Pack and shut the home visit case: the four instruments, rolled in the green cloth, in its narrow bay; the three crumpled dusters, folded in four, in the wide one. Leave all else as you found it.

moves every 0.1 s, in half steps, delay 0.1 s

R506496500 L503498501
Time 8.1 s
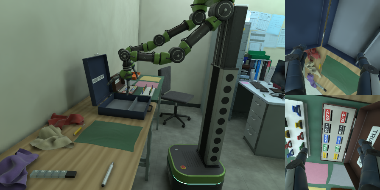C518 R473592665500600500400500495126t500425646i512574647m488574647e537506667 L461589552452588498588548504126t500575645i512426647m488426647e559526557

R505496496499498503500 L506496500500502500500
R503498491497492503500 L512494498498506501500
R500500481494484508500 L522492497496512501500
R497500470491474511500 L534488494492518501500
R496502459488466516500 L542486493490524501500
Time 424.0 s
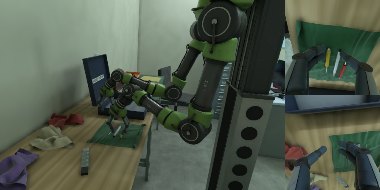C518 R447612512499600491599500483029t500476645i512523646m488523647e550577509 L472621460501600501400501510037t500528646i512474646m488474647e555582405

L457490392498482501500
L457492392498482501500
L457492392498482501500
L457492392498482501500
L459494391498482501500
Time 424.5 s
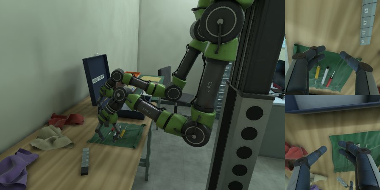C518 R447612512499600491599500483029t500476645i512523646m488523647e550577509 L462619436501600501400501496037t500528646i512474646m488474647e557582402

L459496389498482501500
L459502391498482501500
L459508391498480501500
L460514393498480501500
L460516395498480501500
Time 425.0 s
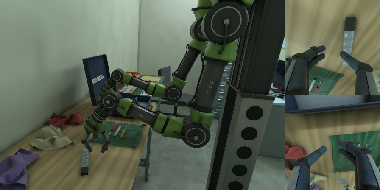C518 R447612512499600491599500483029t500476645i512523646m488523647e550577509 L455620416501600501401501484037t500528646i512474646m488474647e554582401

L467520408498482501500
L473524422498486501500
L483528447498490501500
L489530466
L495530483
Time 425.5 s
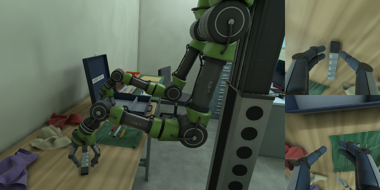C518 R447612512499600491599500483029t500476645i512523646m488523647e550577509 L448624400501600500403501474037t500528646i512474646m488474647e550581400

L499528492
L501522497
L503516501
hold
hold
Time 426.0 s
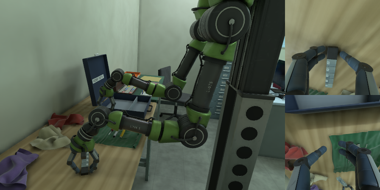C518 R447612512499600491599500483029t500476645i512523646m488523647e550577509 L448630399501600500404501474037t500528646i512474646m488474647e550581400

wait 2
Lt500494500i500505500m500505500
L502498499
Lt500494500m500505500
Lt500494500i500505500m500505500
Lt500494500i500505500m500505500
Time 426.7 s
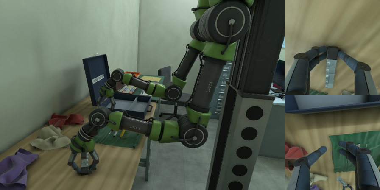C518 R447612512499600491599500483029t500476645i512523646m488523647e550577509 L448630399501600500404501474027t500523646i512478646m488478647e550581400

Lt500499500i500502500m500501500
Lt500491497i500506498m500507498
Lt500482492i500513495m500514495
Lt500475488i500518493m500519492
Lt500477489
Lt500477490i500519493m500520493
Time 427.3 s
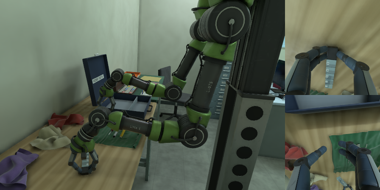C518 R447612512499600491599500483029t500476645i512523646m488523647e550577509 L448630399501600500404501473022t500519645i512480647m488480647e550581400

Lt500478490
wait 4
L503494501
L503490501
L503482501
L503476503
L504468505
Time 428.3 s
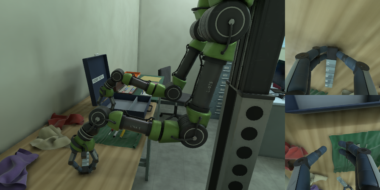C518 R447612512499600491599500483029t500476645i512523646m488523647e550577509 L448629399501600500404501473022t500519645i512480647m488480647e550581400

L507464510
L516466524501504502500
L525472538501508502500
L538480559500512500500
L545486576500516500500
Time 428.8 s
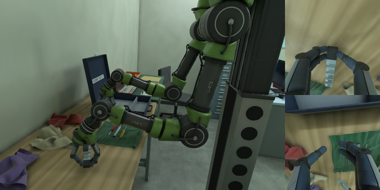C518 R447612512499600491599500483029t500476645i512523646m488523647e550577509 L449623402501600500403500475022t500519645i512480647m488480647e552581400

L553490588500518500500
L555492594502520499500
L557494595502520499500
L558494597502520499500
L560496596502520499500
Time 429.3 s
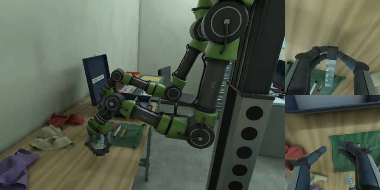C518 R447612512499600491599500483029t500476645i512523646m488523647e550577509 L459621419500600500401500487022t500519645i512480647m488480647e559582400

L558496597502520499500t500479491m500521492
L557500595502520499500
L557504595502520499500
L557506595502522499500
L557510595502522499500
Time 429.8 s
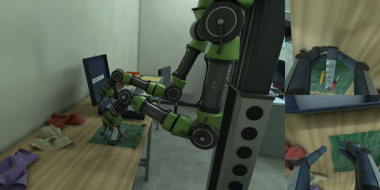C518 R447612512499600491599500483029t500476645i512523646m488523647e550577509 L471620438500600500400500501022t500519645i512480647m488480647e563582399

L553512588502520499500
L548516577502518499500
L538520559502514499500
L526524542
L514526525
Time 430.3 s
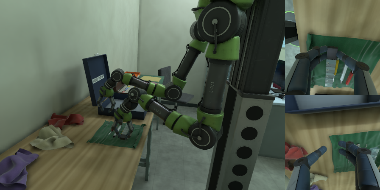C518 R447612512499600491599500483029t500476645i512523646m488523647e550577509 L481623455500600500401500515022t500519645i512480647m488480647e563582398

L504524511500502500500
L495520506
L490514503
L484508503502500499500
L482504504
